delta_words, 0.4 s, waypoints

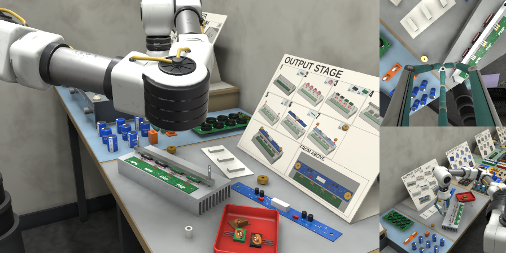R -72 359 912, 1 100 1, -70 1 -72, 10, tips 0 -11 199, 9 5 200, -10 6 199. Base. Camera 1246, 0 36 93, 100 0 0

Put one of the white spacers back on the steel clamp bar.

R left 60 up 14 near 22 tipaway 0 close 10t500504498i494496498m505498499 B500500500
